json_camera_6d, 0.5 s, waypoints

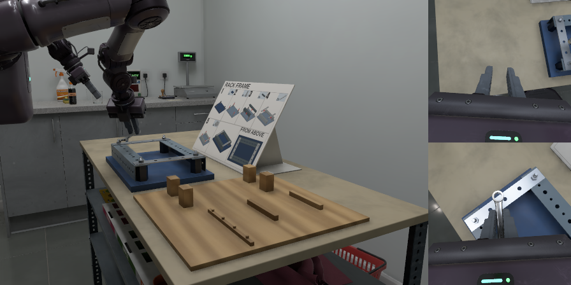R -268 -42 1166, 6 69 72, 100 1 -10, 12. L -454 -184 1360, 56 77 31, 27 19 -94, 24. Base. Camera 309, -1 -98 -20
{"right": {"position": [-0.268, -0.042, 1.166], "rotation": [0.074, -0.720, 0.690, 0.995, 0.011, -0.096], "gripper": 0.012}, "left": {"position": [-0.454, -0.184, 1.360], "rotation": [0.788, -0.608, 0.097, 0.266, 0.194, -0.944], "gripper": 0.024}, "base": [0.000, 0.000, 0.000]}

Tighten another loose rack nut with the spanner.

{"right": {"position": [-0.170, -0.037, 1.209], "rotation": [-0.287, -0.715, 0.638, 0.939, -0.077, 0.336], "gripper": 0.000}, "left": {"position": [-0.454, -0.184, 1.361], "rotation": [0.788, -0.608, 0.097, 0.266, 0.194, -0.944], "gripper": 0.024}, "base": [0.000, 0.000, 0.000]}
